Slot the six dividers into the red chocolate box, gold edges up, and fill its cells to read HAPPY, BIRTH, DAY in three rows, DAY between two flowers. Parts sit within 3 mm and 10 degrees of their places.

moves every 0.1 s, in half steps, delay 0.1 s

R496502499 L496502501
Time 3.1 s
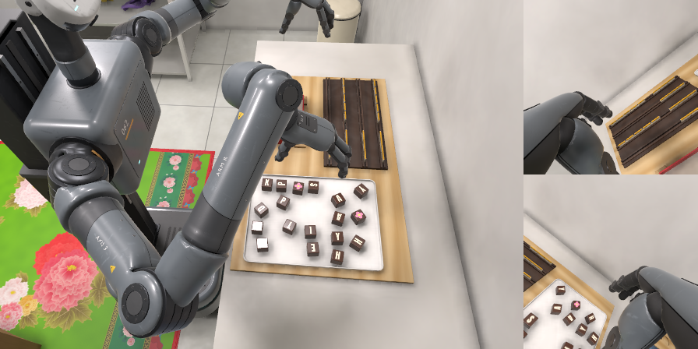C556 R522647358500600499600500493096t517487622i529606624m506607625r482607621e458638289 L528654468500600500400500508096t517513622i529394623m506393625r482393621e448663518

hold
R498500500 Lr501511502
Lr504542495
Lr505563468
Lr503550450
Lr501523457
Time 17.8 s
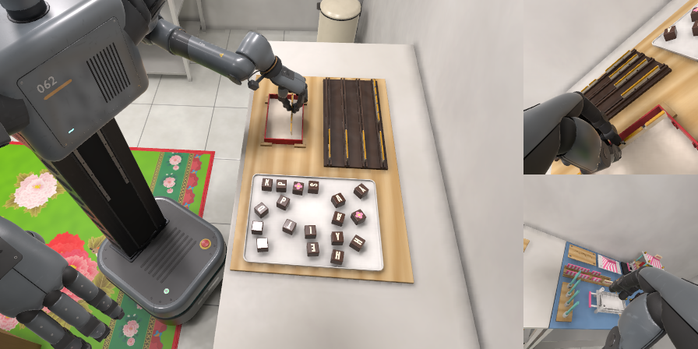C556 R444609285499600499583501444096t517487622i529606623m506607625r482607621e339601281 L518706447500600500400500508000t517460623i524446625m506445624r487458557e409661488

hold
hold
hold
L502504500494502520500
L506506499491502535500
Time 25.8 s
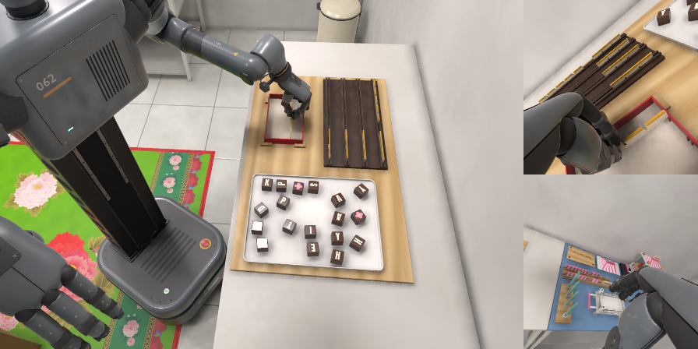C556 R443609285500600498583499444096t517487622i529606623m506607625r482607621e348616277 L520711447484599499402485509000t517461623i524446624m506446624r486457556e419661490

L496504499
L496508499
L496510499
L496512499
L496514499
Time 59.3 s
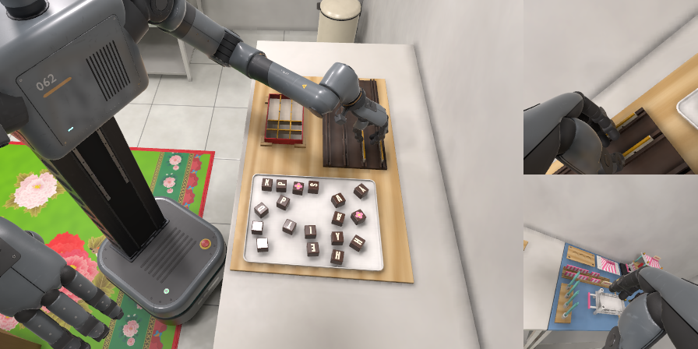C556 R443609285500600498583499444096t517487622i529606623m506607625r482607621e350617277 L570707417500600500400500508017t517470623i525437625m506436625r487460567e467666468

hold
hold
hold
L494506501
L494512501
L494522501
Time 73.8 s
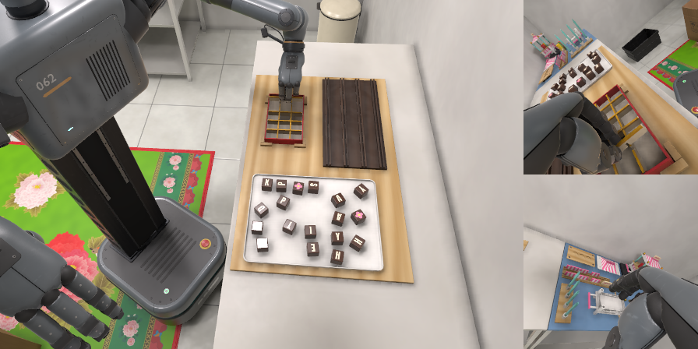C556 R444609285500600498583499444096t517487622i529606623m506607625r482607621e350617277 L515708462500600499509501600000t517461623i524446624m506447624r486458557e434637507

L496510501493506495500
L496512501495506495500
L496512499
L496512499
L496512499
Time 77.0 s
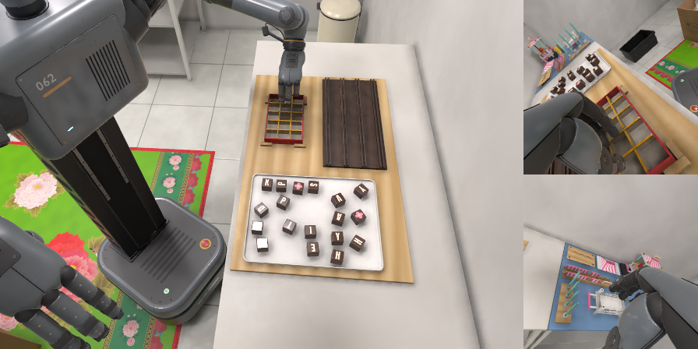C556 R443609285500600498583499444096t517487622i529606623m506607625r482607621e350617277 L515706462501600499512501599029t516481626i526423627m506447615r487460567e434637507

Lt500526496i502478496m500505468
hold
Lm500500493
hold
Lt500498501i499507502
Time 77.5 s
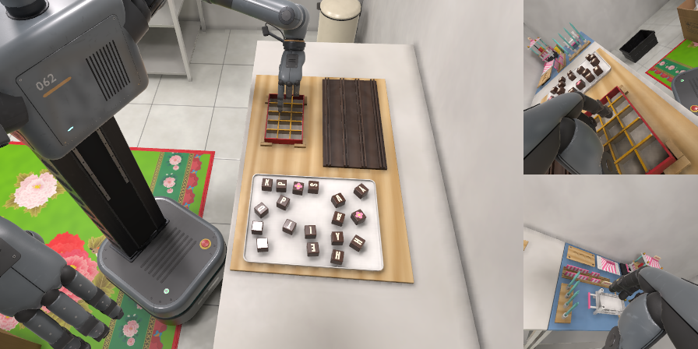C556 R443609285500600498583499444096t517487622i529606623m506607625r482607621e350617277 L515706462501600499512501599070t516512622i529395624m506456576r487460567e434637507

L496496499t501493501i499513501
L496492499t501489501i499515499
L494488499t500487501i499511496
L493488497i500510489
L494492489500506500500i499512486
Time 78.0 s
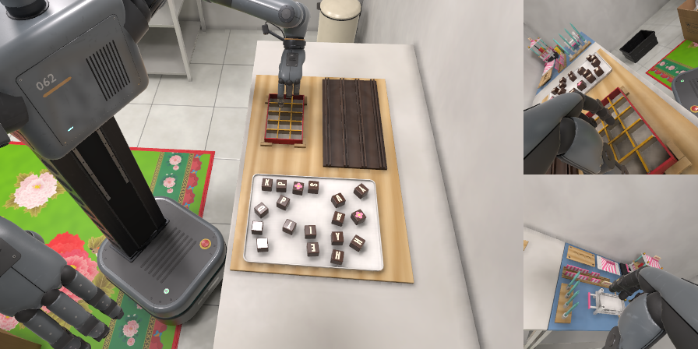C556 R443609285500600498583499444096t517487622i529606623m506607625r482607621e350617277 L515704462501600499512501599045t517497625i527415620m506456575r487460567e434636507

L490498475500516500500t500498496i499510489
L485500450500532500500t500494491e565502490
L480502427500546500500t500489485i500502499
L477500413500556500500t500490487i500503500
L475500407500558500500t500491492
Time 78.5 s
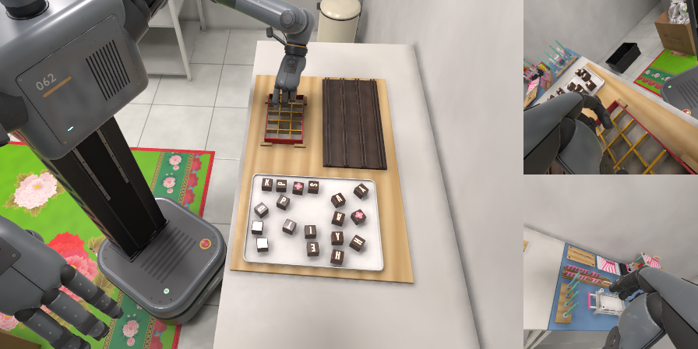C556 R443609285500600498583499444096t517487622i529606623m506607625r482607621e350617276 L513704449500600499539501592030t517487613i527425609m506456575r487460567e445636506

L475500407500560500500t500501502i500503499
L475500407502560500500t500497499i499505498m500500498r500500498
L475500407500558500500t500499499i500501500m500499500r500499500
L475500407500558500500t501495497i500502500m500500499r500500499
L475500405500560500500t500498499i500497501m500500501r500500501
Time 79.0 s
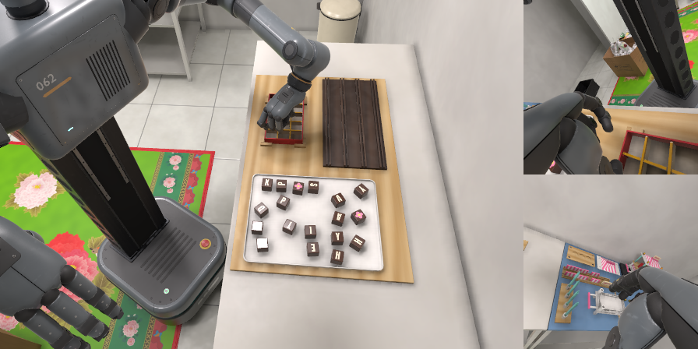C556 R443609285500600498583499444096t517487622i529606623m506607625r482607621e350617277 L507704424500600499582500557022t517482608i526430608m506456574r487459566e467640494

L477500405500560500500
L476500403500558502500
L474498403500558500500e570526399
L474498401500560500500e576498397
L476500403500560500500e577480393
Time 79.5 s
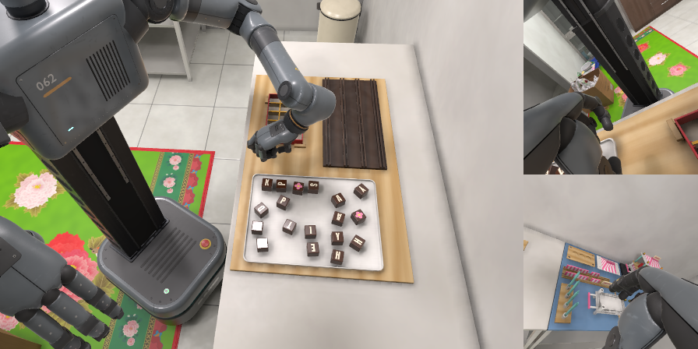C556 R444609285500600498583499444096t517487622i529606623m506607625r482607621e350617276 L501704398500600500600500503021t517480608i526428609m506456575r487460566e486647470

L476500403498560500500e570472388
L474502403498560500500e558466385
L475510407500558498500e545464381
L479520415500552498500e530464387
L484526436498540500500e515472413
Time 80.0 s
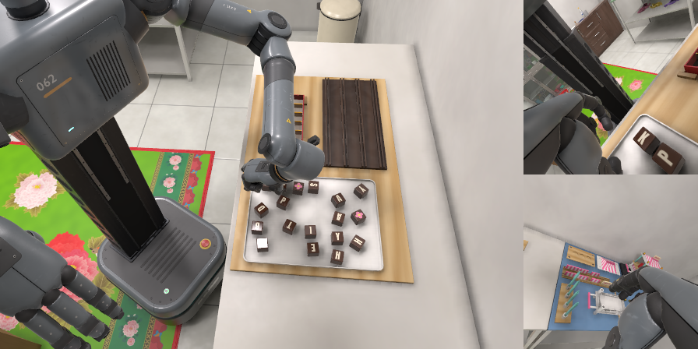C556 R444609285500600498583499444096t517487622i529606623m506607625r482607621e350617276 L495705373500600501586501449021t517480608i526428609m506456575r487460566e500639438

L487528460498524500500e502490446
L492522483500512498500
L497512497
L498506500
hold
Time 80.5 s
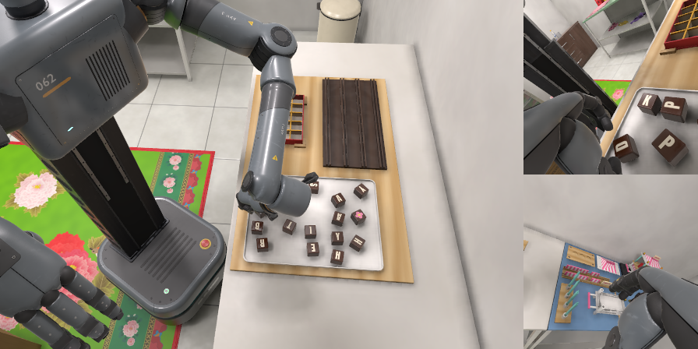C556 R443609285500600498583499444096t517487622i529606623m506607625r482607621e350617277 L494711366500600501577500436021t517480608i526428609m506456575r487460566e500638429

hold
L496500499
hold
L497500503
L497502507
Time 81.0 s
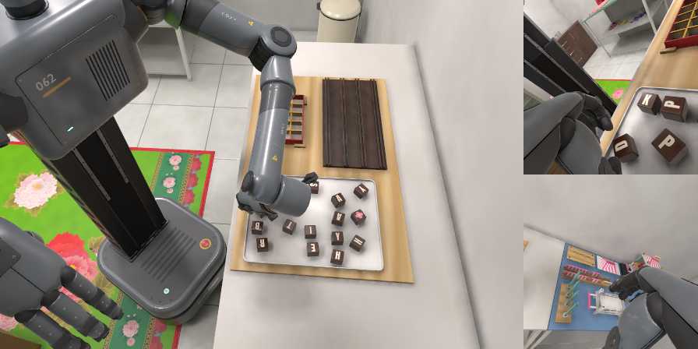C556 R443609285500600498583499444096t517487622i529606623m506607625r482607621e350617277 L494711366500600500577500436021t517480608i526428609m506456575r487460566e500638430

L500504508
L500508508
L497514505
L497518503
L498516500
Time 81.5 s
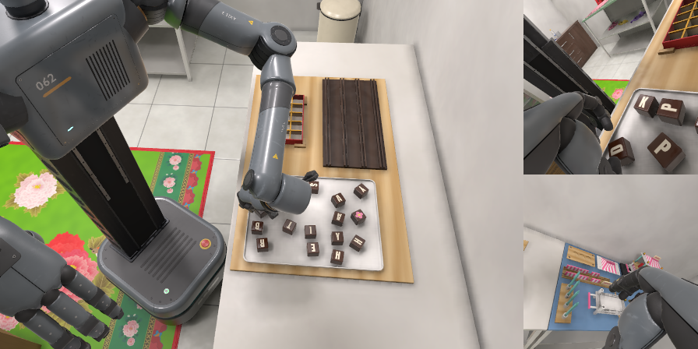C556 R443609285500600498583499444096t517487622i529606623m506607625r482607621e350617277 L494713368500600500577500436021t517480608i526428609m506456575r487460566e500639431

L498510498
L496506499
hold
hold
hold
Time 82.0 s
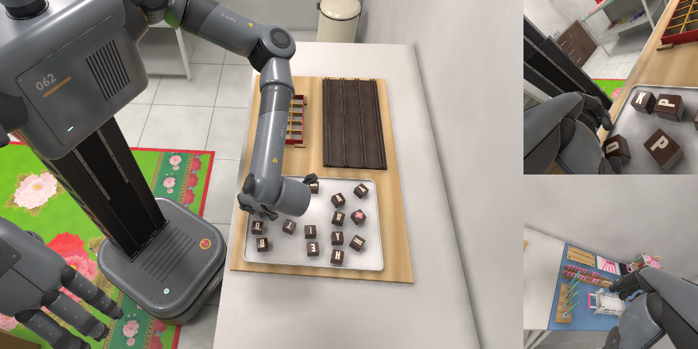C556 R443609285500600498583499444096t517487622i529606623m506607625r482607621e350617277 L494715367500600500577500436021t517480608i526428609m506456575r487460566e500640430

Lt500495500i500505500
hold
Li500505500
Lt500498500i500505500
Li500505500
Lt500498500i500505500
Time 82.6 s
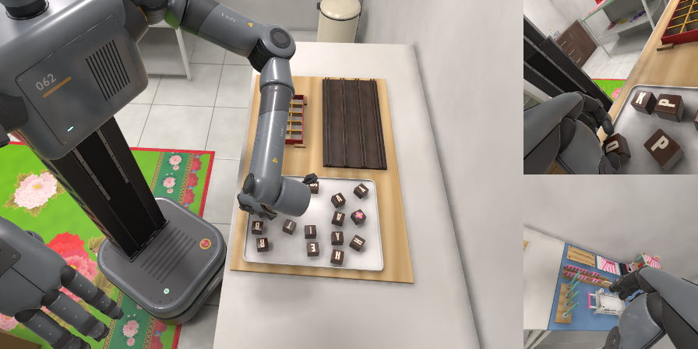C556 R443609285500600498583499444096t517487622i529606623m506607625r482607621e350617277 L494715368500600500577500436012t517475608i525436609m506456575r487460566e500640430

Lt500497500i500505500
Lt500499499i500501499
Lt501498498i500502498m500500497r500500497
hold
L498496500t501496499i500505499m500500497r500500497
L496490501t500497499m500500497r500500497
L496476501
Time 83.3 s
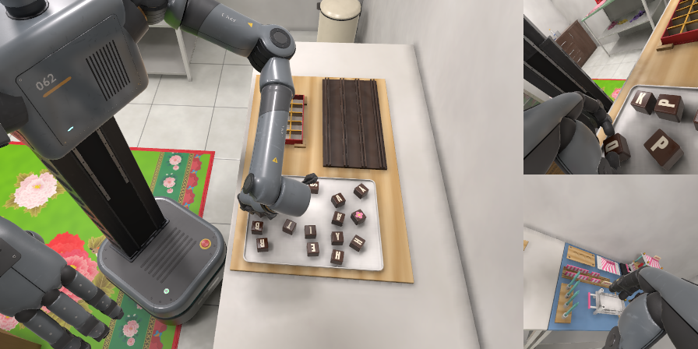C556 R444609285500600498583499444096t517487622i529606623m506607625r482607621e350617277 L494714368500600500577500436011t517474608i525436610m506456571r487460563e500639431

L498460500500498500500m500500497r500499498
L499458515500486500500
L501470541500470500500
L507484570500450500500
L511494594500432500500
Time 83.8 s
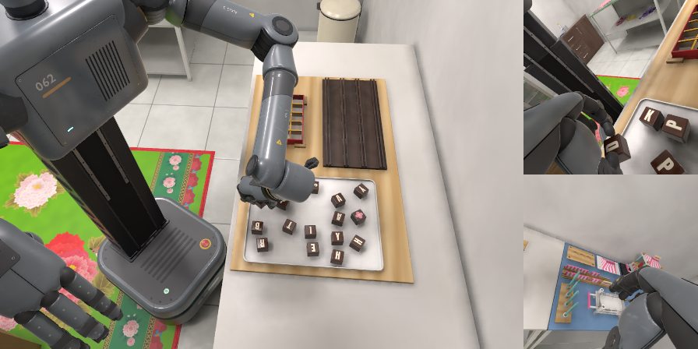C556 R443609284500600498583499444096t517487622i529606623m506607625r482607621e350617277 L495705373500600500586500449011t517474608i525436610m506456568r487459561e501635445

L511498606500422500500e479456644
L512500612500418500500e466440643
L512500610500418500500
L512500610500418500500
L512500610500418500500
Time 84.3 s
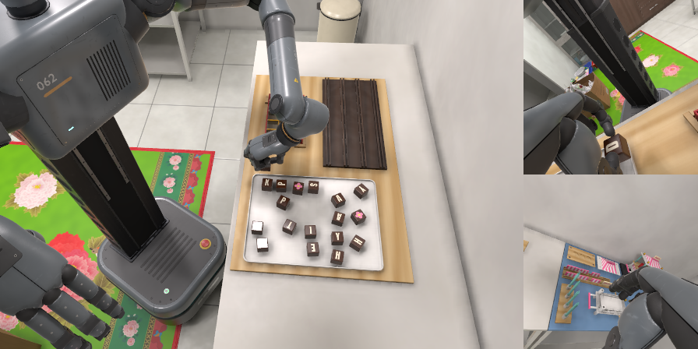C556 R444609285500600498583499444096t517487622i529606623m506607625r482607621e350617276 L499705402500600500598500521011t517474608i525436610m506456568r487459561e490618482

L512500610500418500500
L514500610500418498500
L516500611500418498500
L516500609500420498500
L514500610500420498500
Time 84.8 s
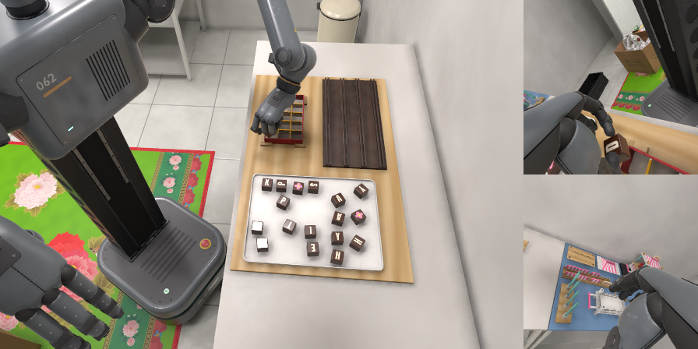C556 R443609285500600498583499444096t517487622i529606623m506607625r482607621e350617277 L502705432499600500555501584011t517474608i525436610m506456568r487459561e475586492

L512498592502430500500e480468500
L509498561500452500500e483502514
L502500536498470500500i500505497m500500499r500500499e486520521
L499504531500476500500e488524521
L497504531500476500500e490526519
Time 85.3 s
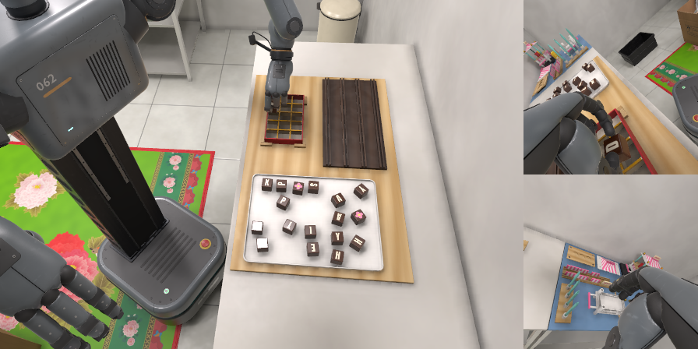C556 R443609285500600498583499444096t517487622i529606623m506607625r482607621e350617277 L506705451500600500508500600011t517474608i525436610m506456567r487459560e466579495

L496504529500476500500e495522513
L497510525500482500500e508524507
L496514517500488500500e515526503
L495510507e520524500
L496504501e524520497
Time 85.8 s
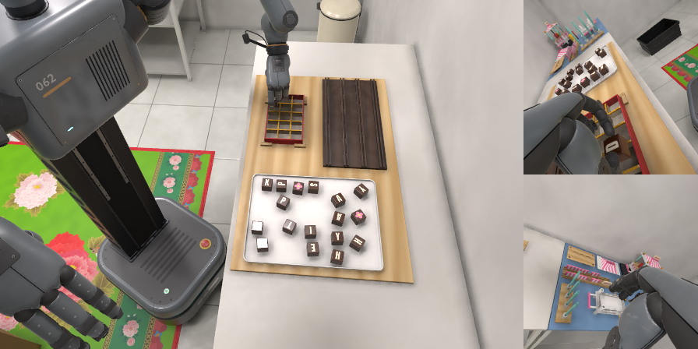C556 R443609285500600498583499444096t517487622i529606623m506607625r482607621e350617276 L506708458500600500492501600011t517474608i525436610m506456567r487459560e462582498

hold
hold
L496504499500500502500
L496512499
L496520499499500504500
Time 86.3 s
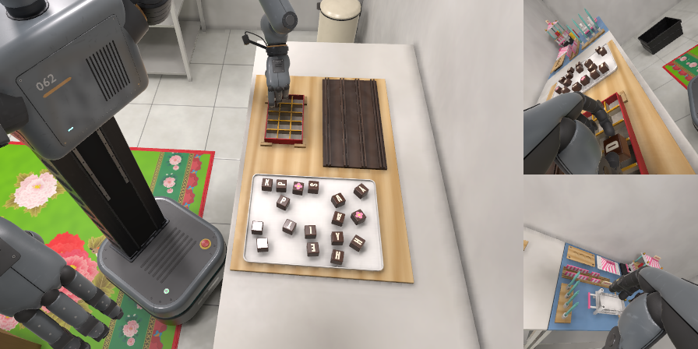C556 R443609285500600498583499444096t517487622i529606623m506607625r482607621e350617277 L506709458500600500492500600011t517474608i525436610m506456567r487459560e463583498

L495524497499500504500
L493522497498500502500
L491514498e527528494
L492504500e525518492
Le528510488
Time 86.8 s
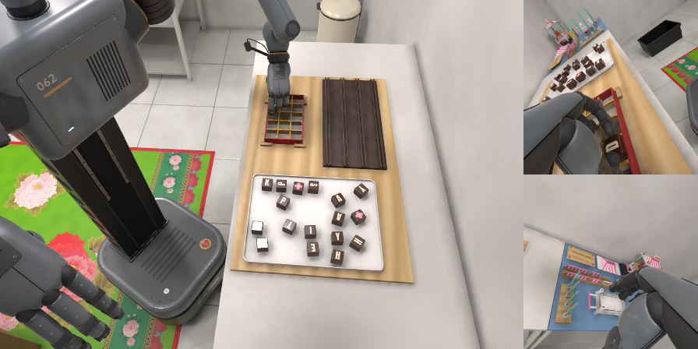C556 R444609285500600498583499444096t517487622i529606623m506607625r482607621e350617277 L506715458497600498492501600011t517474608i525436610m506456567r487459560e465589499

hold
hold
hold
hold
hold
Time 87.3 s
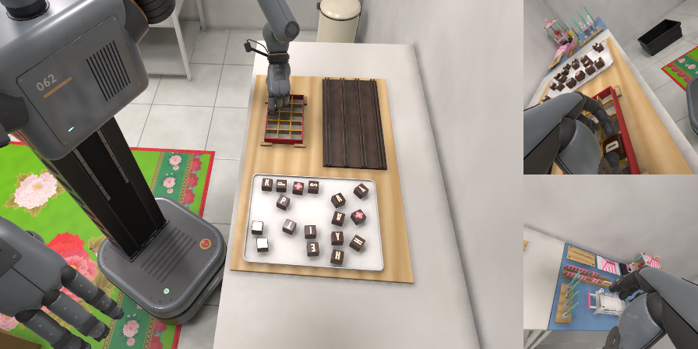C556 R443609285500600498583499444096t517487622i529606623m506607625r482607621e350617276 L506715458498600499492501600011t517474608i525436610m506456567r487459560e465588498

L493494497
L493494497500500502500
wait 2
Lt501499500i500503499
Lt501500500i500501500
Lt500501500i500499500
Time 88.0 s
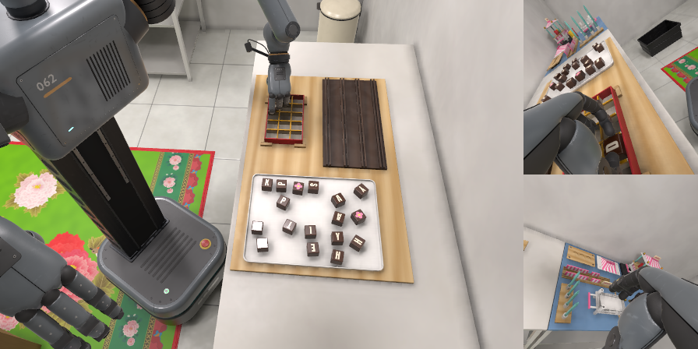C556 R443609285500600498583499444096t517487622i529606623m506607625r482607621e350617276 L506715458497600498492501600011t517474609i525436610m506456567r487459560e466589498

L491492498t499502500i500498500e523508491
L491488498t499503500i500497500e515508495
L491482498t500507501i501492500m500500503r500501503
L494472491t501504499i501493499m500500505r500501505
L503464479500496500500m500500506r500501505
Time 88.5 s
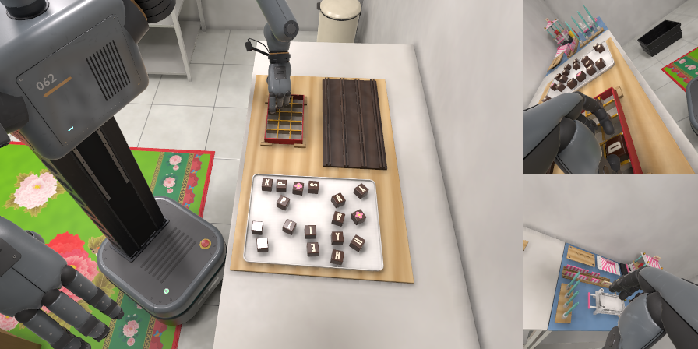C556 R444609285500600498583499444096t517487622i529606623m506607625r482607621e350617277 L507713458497600499492501600020t517479609i526431610m506456569r487459562e462588500

L516470451500492500500
L531484426500488500500m500500503r500500502
L543492407500486500500
L548494401502484500500
L547494397502484500500
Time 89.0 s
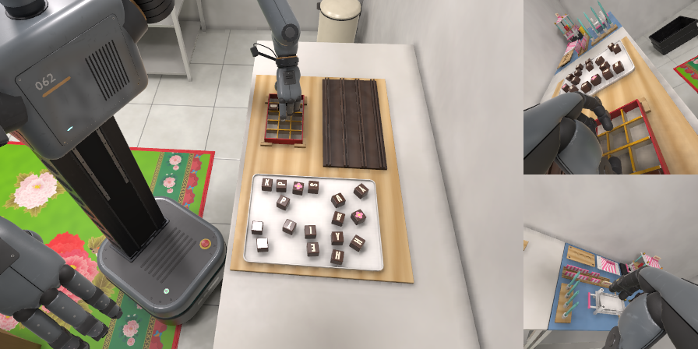C556 R443609285500600498583499444096t517487622i529606623m506607625r482607621e350617277 L516709440497600498482501598022t518480608i526428609m506456575r487460566e472588495

L540492395502484500500e580516445
L535488392500484500500e576506436
L526500394502482502500e593490400
L544494384501484496500
L551490380499484496500
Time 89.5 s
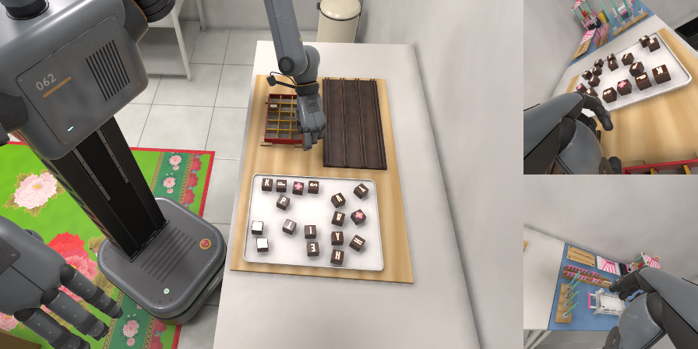C556 R443608285500600498583498444096t517487622i529606623m506607625r482607621e350617276 L530709415496600499467500595022t518480608i526428609m506456575r487460566e494584471

L542496382500484498500
L532504395502484500500
L532512411506482501500
L536516420506482501500
L542516423506482501500
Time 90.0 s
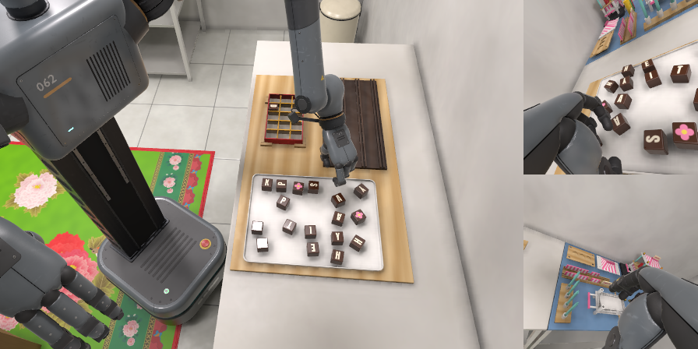C556 R443609285500600498583499444096t517487622i529606623m506607625r482607621e350617276 L546706383499600497454502589022t518480608i526428609m506456575r487460566e503580433

L544514423504482501500
L541510425504484499500
L533510435504488499500
L521514465504492499500
L509518494
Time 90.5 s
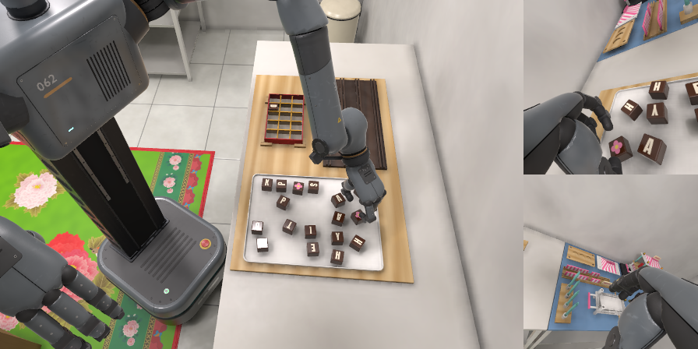C556 R443609284500600498583499444096t517487622i529606623m506607625r482607621e350617276 L558708360499600499442500582022t518480608i526428609m506456575r487460566e501587411

L502516508502498498500
L498510511502498498500
hold
L497506513
hold
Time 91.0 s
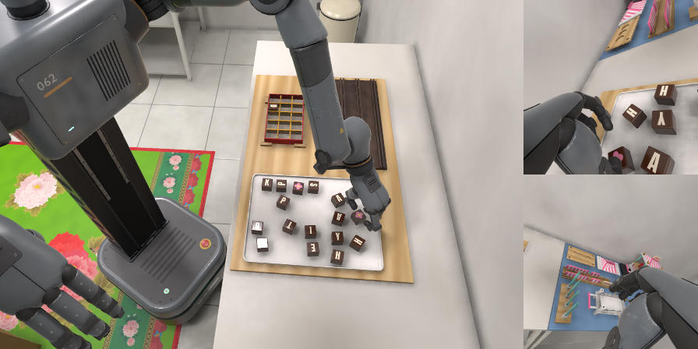C556 R444609285500600498583499444096t517487622i529606623m506607625r482607621e350617276 L558710359499600498441501581022t518480608i526428609m506456575r487460566e501588409

hold
L498498509502500500500
L494484501502504500500
L483460498502516500500
L471438496500532502500
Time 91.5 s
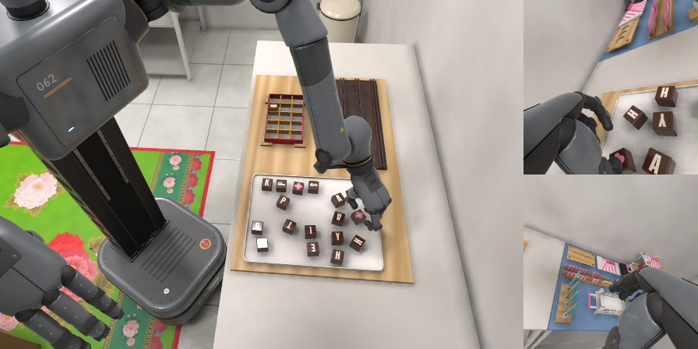C556 R444609284500600498583499444096t517487622i529606623m506607625r482607621e350617276 L558706360499600500445500583022t518480608i526428609m506456575r487460566e501585412

L456424487498552502500
L460420496500566500500
L466428503500570498500
L471444508498570498500
L472466502498556498500
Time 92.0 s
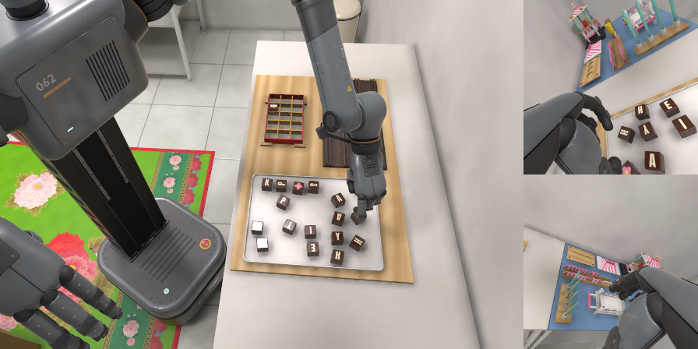C556 R443608285500600498583499444096t517487622i529606623m506607625r482607621e350617276 L550690360499600501492499600022t518480608i526428609m506456575r487460566e506590444

L479484498498534500500
L485494495500516502500
hold
hold
hold
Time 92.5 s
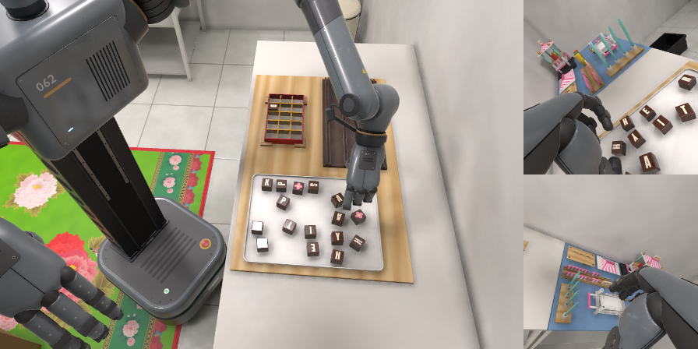C556 R443609284500600498583499444096t517487622i529606623m506607625r482607621e350617276 L547687360498600500515500599022t518480608i526428609m506456575r487460566e506594446

L493500497
L487504495500502500500
L471510488502508502500
L451520480503512505500e506546490
L433526474504516507500e508562492
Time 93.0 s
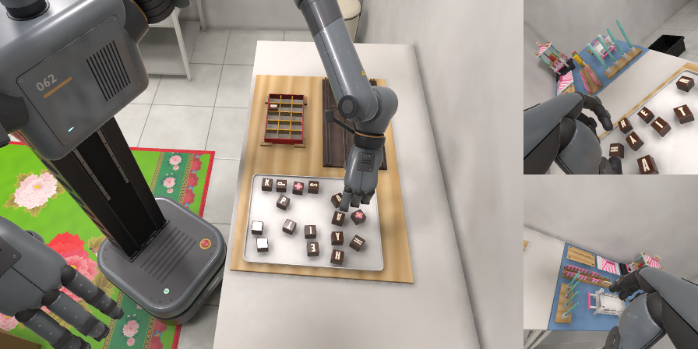C556 R443609285500600498583499444096t517487622i529606623m506607625r482607621e350617276 L544688358497600501519500598022t518480608i526428609m506456575r487460566e506597445

L420532471506522507500e505572495
L411530467504524507500e503578493
L405528468504524507500e498586498
L407520469501522506500e493592504
L414512474499520504500e486594509
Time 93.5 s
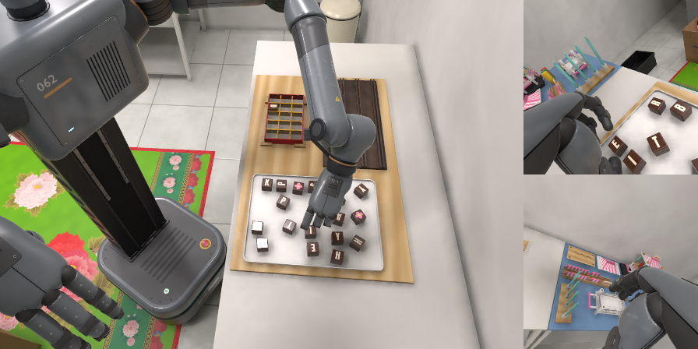C556 R443609284500600498583499444096t517487622i529606623m506607625r482607621e349617277 L519696349489599505541500591022t518480608i526428609m506456575r487460566e507615445

L428504479498516500500e480598511
L446496485497508497500e473592518
L464490494495502495500e468586523
L484484503494496493500e465578526
L501482512496490491500e463570527
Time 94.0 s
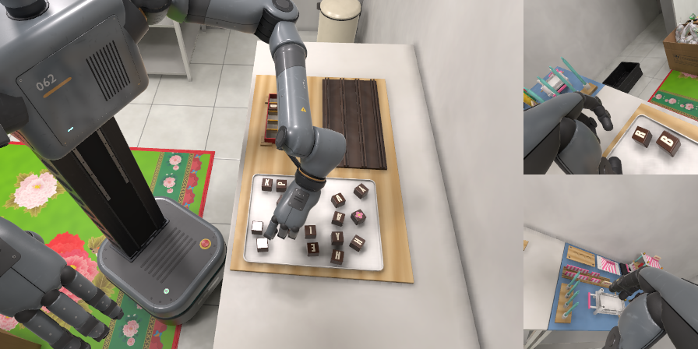C556 R443609285500600498583499444096t517487622i529606623m506607625r482607621e350617277 L507694346492600502546502589022t518480608i526428609m506456575r487460566e499638450

L511484520498486490500e461560527
L518488525498484492500e464548524
L520490526501484494500e470538521
L517492523501486494500e477526515
L512494516501490496500e484516512
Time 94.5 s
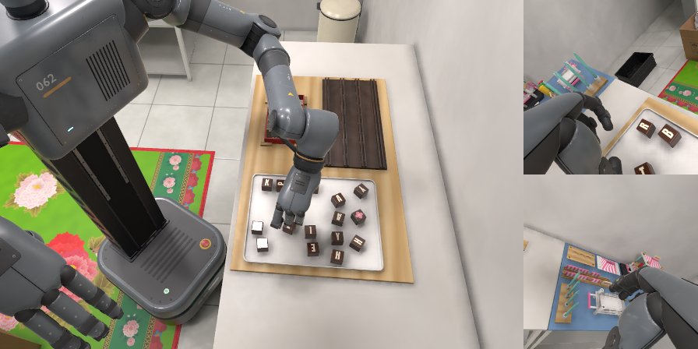C556 R443609285500600498583499444096t517487622i529606623m506607625r482607621e350617277 L513691352498600500535501594022t518480608i526428609m506456575r487460566e490651457

L504498507
L498502502502498498500
L498500498
L496500499500500500500
hold
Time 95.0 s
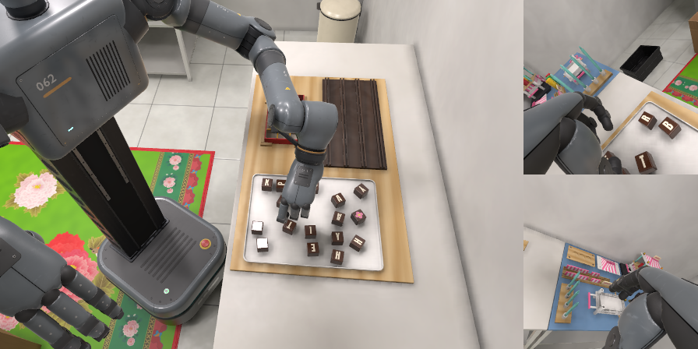C556 R443609285500600498583499444096t517487622i529606623m506607625r482607621e350617277 L514690354500600500531500595022t518480608i526428609m506456575r487460566e489652457

L498506498
L498514498
L496524499
L494540499
L494552499
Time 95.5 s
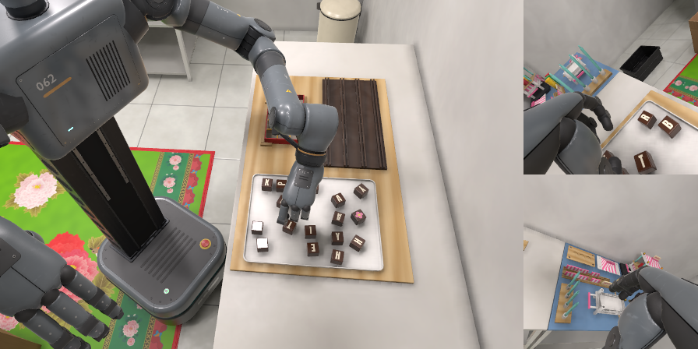C556 R443609285500600498583499444096t517487622i529606623m506607625r482607621e350617277 L514694354500600500531500595022t518480608i526428609m506456575r487460566e488653457

L496558499
L496558499
L496554501
L496544501
L496526501
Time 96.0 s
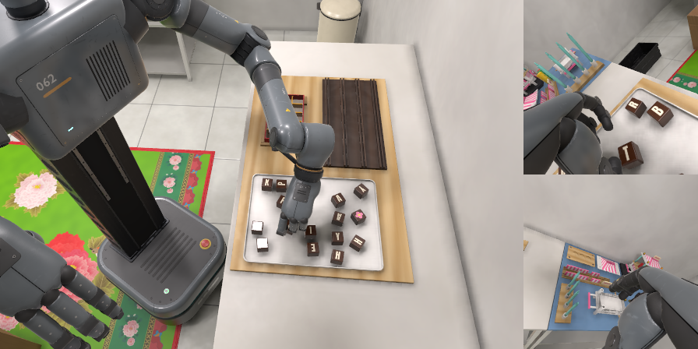C556 R443609285500600498583499444096t517487622i529606623m506607625r482607621e350617277 L514708353499600500531501595022t518480608i526428609m506456575r487460566e485657456

L496512499
L496504499
hold
hold
L496504499
